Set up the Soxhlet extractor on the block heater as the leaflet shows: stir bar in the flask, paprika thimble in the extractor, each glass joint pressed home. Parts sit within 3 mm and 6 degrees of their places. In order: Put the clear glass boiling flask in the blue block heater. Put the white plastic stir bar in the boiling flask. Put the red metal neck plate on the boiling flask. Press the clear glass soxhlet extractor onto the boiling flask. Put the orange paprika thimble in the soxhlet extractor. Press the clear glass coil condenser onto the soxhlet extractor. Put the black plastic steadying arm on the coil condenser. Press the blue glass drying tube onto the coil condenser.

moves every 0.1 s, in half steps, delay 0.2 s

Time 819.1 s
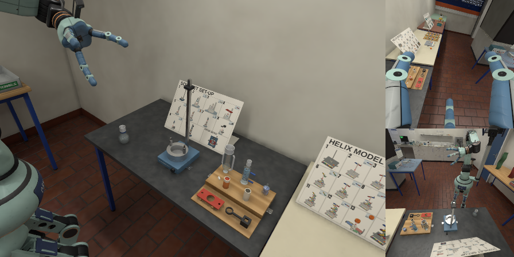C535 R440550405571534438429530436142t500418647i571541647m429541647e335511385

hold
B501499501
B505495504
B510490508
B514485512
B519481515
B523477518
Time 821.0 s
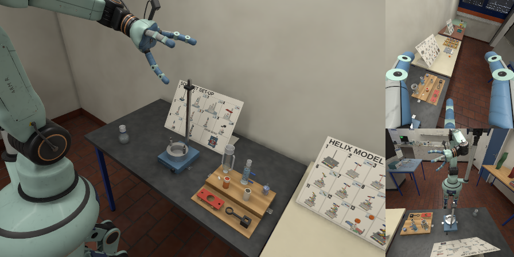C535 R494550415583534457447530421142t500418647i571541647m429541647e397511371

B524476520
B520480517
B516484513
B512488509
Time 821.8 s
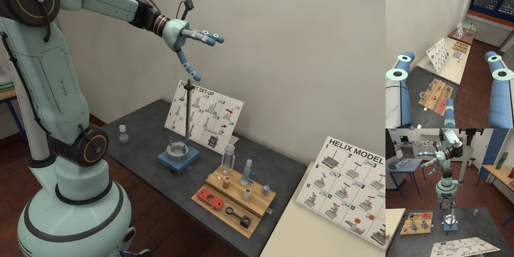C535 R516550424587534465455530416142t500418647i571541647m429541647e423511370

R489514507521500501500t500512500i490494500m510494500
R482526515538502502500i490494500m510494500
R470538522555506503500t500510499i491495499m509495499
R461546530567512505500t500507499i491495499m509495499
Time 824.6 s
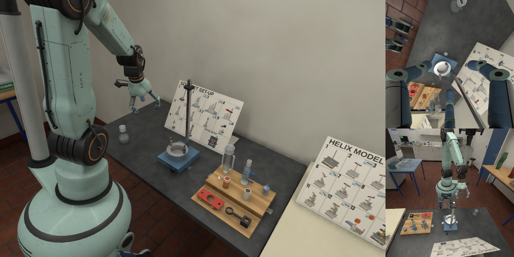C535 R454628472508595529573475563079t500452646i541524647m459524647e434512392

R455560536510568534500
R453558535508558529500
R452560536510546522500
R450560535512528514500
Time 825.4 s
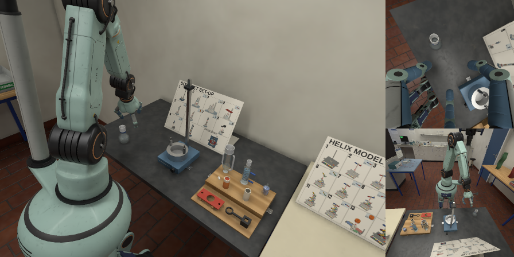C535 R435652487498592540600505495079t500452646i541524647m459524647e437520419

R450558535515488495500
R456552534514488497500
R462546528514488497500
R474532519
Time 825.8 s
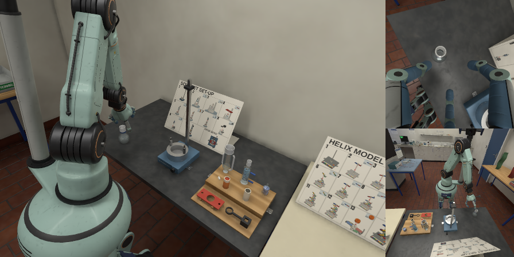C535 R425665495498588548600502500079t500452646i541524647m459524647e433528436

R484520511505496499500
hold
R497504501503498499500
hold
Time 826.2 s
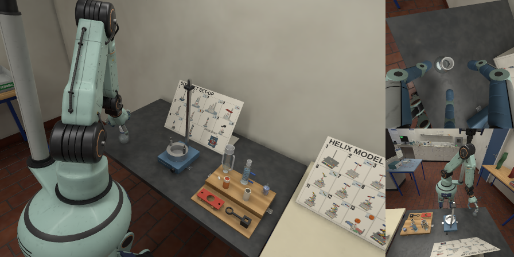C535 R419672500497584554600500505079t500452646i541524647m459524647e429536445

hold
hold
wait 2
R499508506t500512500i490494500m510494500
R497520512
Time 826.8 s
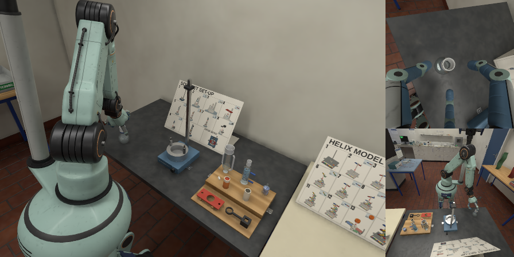C535 R418672500497584555600500506079t500452646i541524647m459524647e429536445

R495536520500498500500t500512500i489494500m510494500
R494546525t500512500i489494500m511494500
R495540523t500512500i489494500m511494500
R496526514499498502500t500512500i489494500m511494500
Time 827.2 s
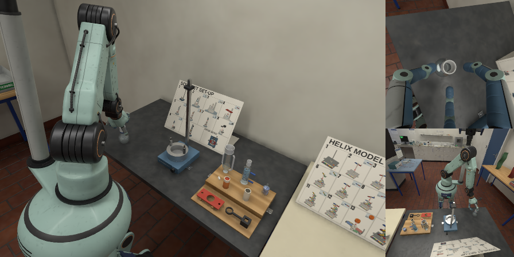C535 R418677502497584555600500507058t500464647i532518647m467519647e429540449

R497512505t500502500i498499500m502499500
R500502500500500500500t500504499i494497498m506497498
R500500500t500504498i494497497m505497497
Rt500506498i493496497m507496497
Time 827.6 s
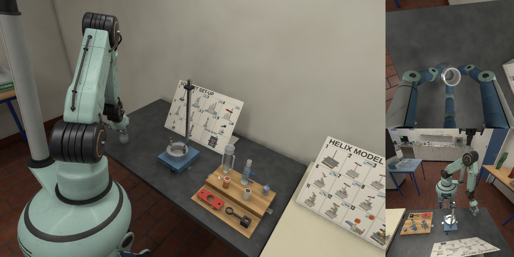C535 R417683506495584554600501508034t500476647i522513647m478513647e428546454

hold
Rt500504499i496497499m504498499
hold
hold
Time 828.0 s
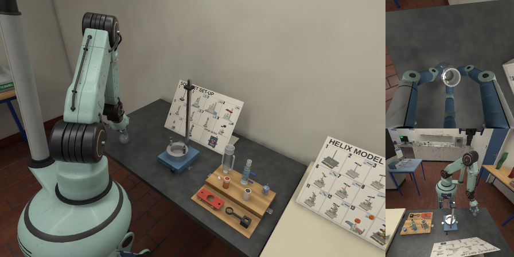C535 R417683506496584554600500507031t500477646i521512646m479512646e428546454

hold
R500498500
R500488500
R500476500
R500470500
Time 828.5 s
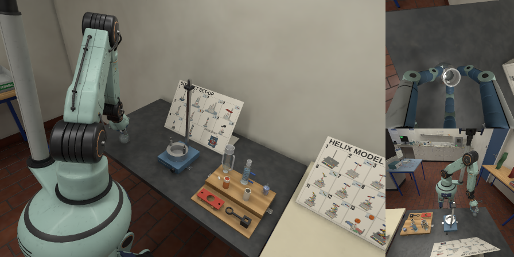C535 R417683506496584554600500507031t500477646i521512646m479512646e428546454

R500472500
R500484500i495496498m504497499
Rt500505498m505496498
Ri494496497
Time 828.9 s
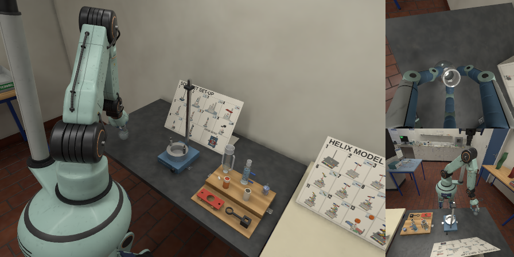C535 R417677506496584554600500507031t500477646i520512646m480512646e428541450

hold
Ri495496498m505497498
hold
R501498498
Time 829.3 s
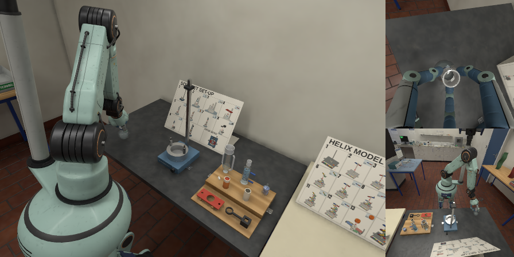C535 R417677506496584554600500507030t500477646i519512646m480511646e428541450

R509494494500502500500
R520490486500504500500
R538480476498508499500
R555472463496512500500
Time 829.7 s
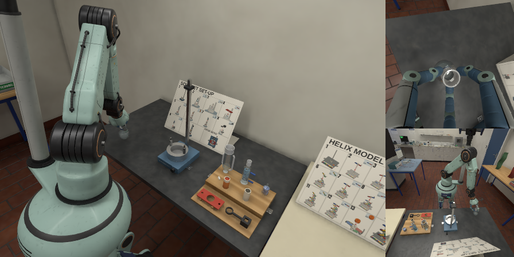C535 R418676505496584554600500506030t500477646i520512646m480511646e429540449

R571464456496514500500
R581460451497518501500
R586460451497522501500i496495498
R587460452496522500500
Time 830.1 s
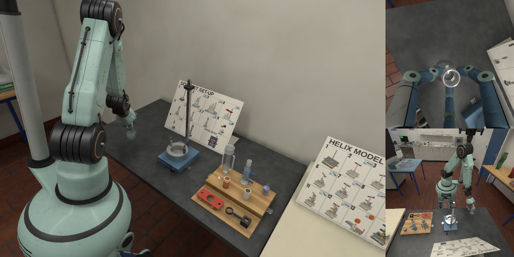C535 R434668495502585552600501495030t500477646i520512646m480511646e437532439

R588460455494522499500
R589460458494524499500
R589458461496524500500
R593458463496524500500
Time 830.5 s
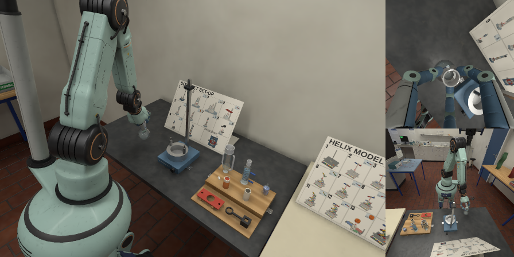C535 R450661487509587549598500481030t500477646i520511646m480511646e442526429

R593460465494526499500
R594462468494526499500
R596462469496524500500
R598464470496522500500
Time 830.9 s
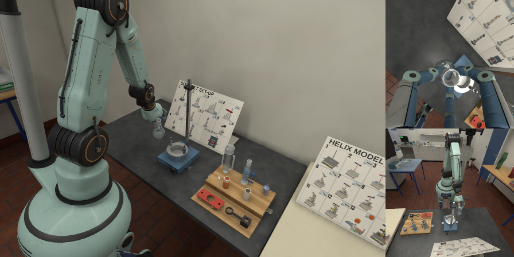C535 R470652479518588544593499464030t500477646i520511646m480511646e445520416

R587476476496520500500
R572488481496516500500
R548504487497510498500
R524516491
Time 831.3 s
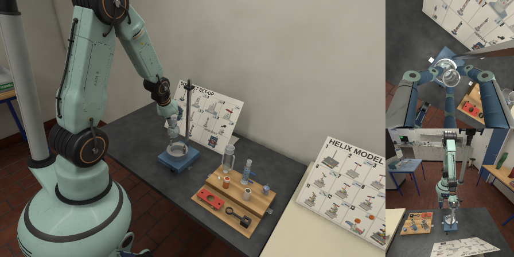C535 R490645473524590537586498449030t500477646i520511646m480511646e447518409

R509514496
R504506498
Rt500506498m504496498
hold
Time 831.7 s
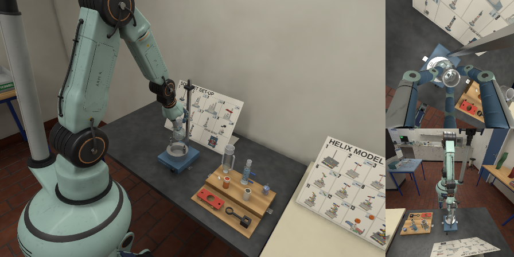C535 R493648472525590536585497447030t500477646i520511646m480511646e449519411

hold
R500500500
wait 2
R500506500499504502500
R501514498500506504500
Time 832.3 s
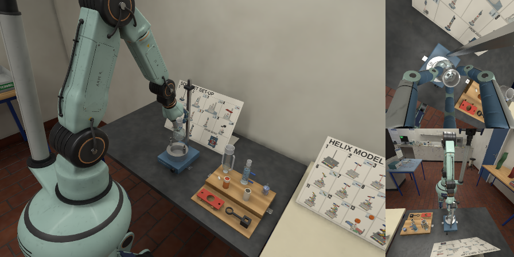C535 R493648472526590536585497447030t500477646i520511646m480511646e449519411

R501532498501506503500
R501550498501504503500
R501562498
R500568500
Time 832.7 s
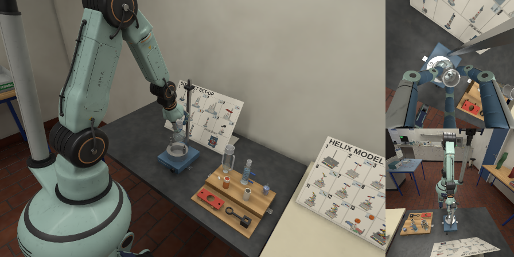C535 R494651472525590535583498444030t500477646i520511646m480511646e451521414

R498566499
R500556500
R500542500
R500528500
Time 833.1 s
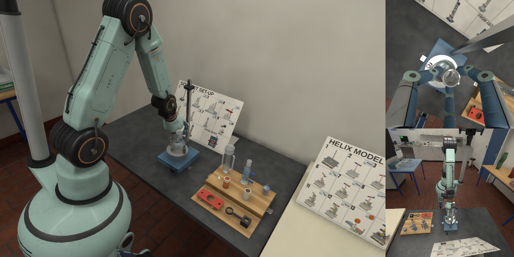C535 R494666472524591535583499444030t500477646i520511646m480511646e459528424

hold
hold
R502506501
hold
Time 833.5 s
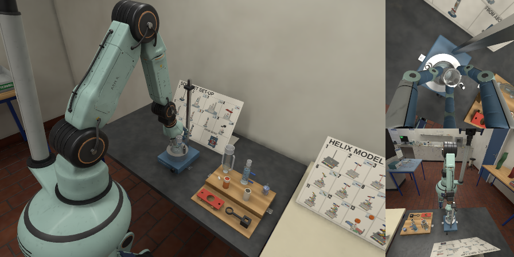C535 R493672472524591535583499444030t500477646i521511646m480511645e462532428

Rm503497499
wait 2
R500502500
R497500498
R493502496
R492502493
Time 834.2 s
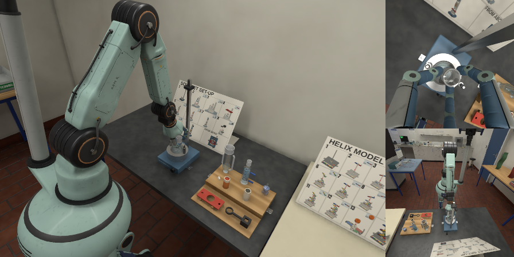C535 R493671471524590535583499444030t500477646i521511646m480511645e462532428

R496502495
R498502499500502500500
hold
hold
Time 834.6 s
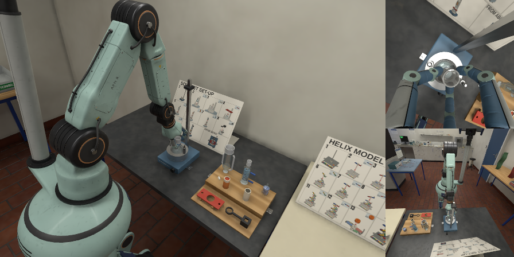C535 R492672471525590535583499444030t500477646i520511646m480511646e462532428

hold
R500500500t500503499i497498499m502498500
R500498500t500501500i499500500m501500500
R500496500t500498500i502501500m498501500
R500494500t500497500i503501500m497501500
R500488500
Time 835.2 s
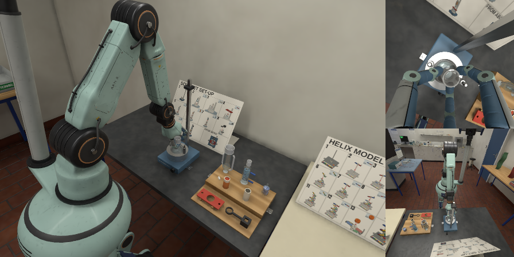C535 R492672471525590535582499443031t500476646i521511646m480512646e462532428

R500478500m499500500
R500472500t500499500i501501500m499501500
R500474500t500499500
R502480501i501501500m499501500
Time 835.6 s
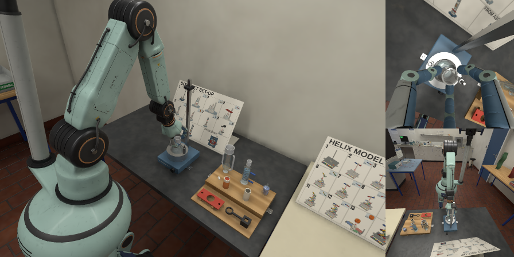C535 R492669471525590535582499443036t500474646i523512646m477513646e460530426

R500488500t500499500
hold
Ri500501500
hold
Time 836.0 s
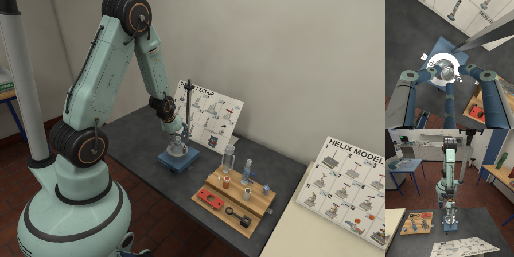C535 R492664471525590535582499443039t500473646i524513646m477513646e458527423

hold
Rt500497501i502501501m497502501
Rt500484504i514508504m486508504
Rt500465505i530517505m469518505
Rt500457500i539523500m460523500
Rt500463496i534520496m465520496
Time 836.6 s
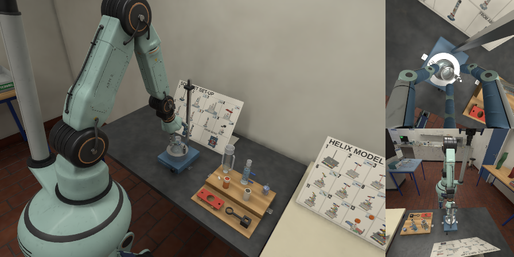C535 R492664470525590535582499443057t500463649i531518649m469518649e458527423

Rt500478495i521512495m479512495
Rt500489497
Rt500496499
hold
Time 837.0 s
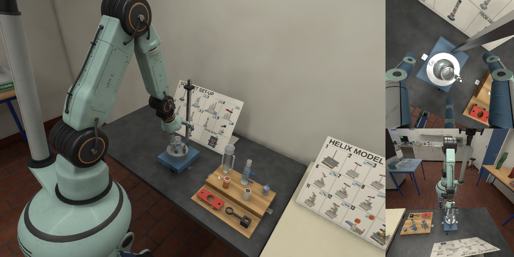C535 R492664470525590535582499443142t500420647i569540647m431540647e458527423

hold
R504500498498496499500t500513500i490494500m510494500
R507502492495492497500
R512504484492484493500t500511499i491495499m509495499
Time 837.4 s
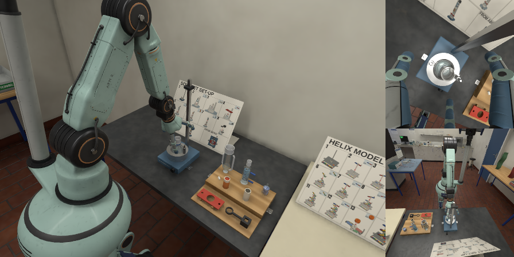C535 R492664470525590535582499443142t500418647i570541647m429541647e458527423

R516506477489478491500t500507499i492495499m509495499
R522506471485474491500t500506500i491495500m510495500
R526506469483470490500t500505500i490494500m510494500
R527506467483468490500t500506500i490494500m511494500
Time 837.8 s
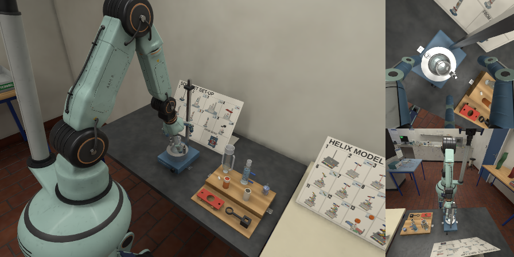C535 R495665466525591532589491455116t500433646i557533647m443533647e459527422

R527506467482468491500t500507500i490494500m510494500
R529506468481468493500t500508500i490494500m510494500
R529508468481468493500t500508500i490494497m510494497
R530508469481466496500t500508500i490494493m510494493
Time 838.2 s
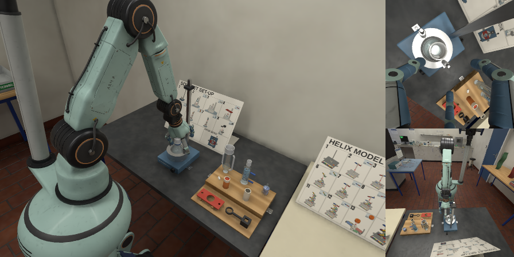C535 R501667460525593526596480480093t500441646i545526647m455526647e462528420

R530508469483466497500t500509500i490494490m510494490
R530508469482468499500t500509500i489494489m511494489
R532506470484468500500t500512494i490494492m510494492
R534506471486466501500t500512490i490495496m509495496
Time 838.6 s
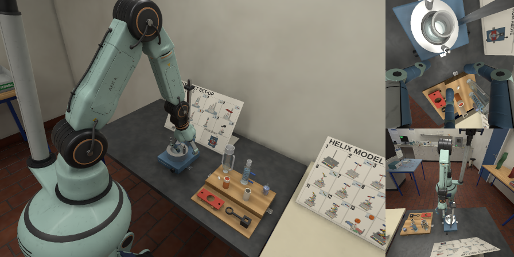C535 R507669453523596519597475508065t500451647i532518639m468518639e466529419

R534506471486466501500t500512488i491495499m508495499
R534508471487466502500t500511491i495497499m505497499
R534508474487466502500t500509495i495497499m505497499
R535506477489464503500t500507499m504498500
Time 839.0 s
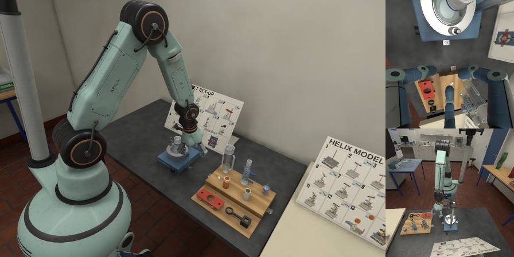C535 R514670447519597513591478534038t500467636i521512633m479512633e470531418

R533506476489464503500t500505500
R535508477491464504500t500505500
R536508480492464505500t500503499
R537508478493464503500t500506497i495497497m505497496
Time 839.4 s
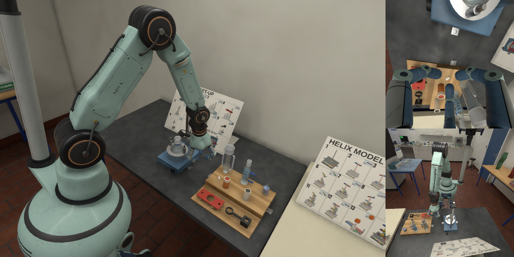C535 R521671442514599509579484559026t500475633i517510632m483510633e475533416

R536506480495464501500t500504500i500500501m500500499
R536506480495464501500t500504499i495497498m505497497
R537506481496462500500t500499501i501501501m498501501
R539508482498462499500t500500501i502501501m498501502
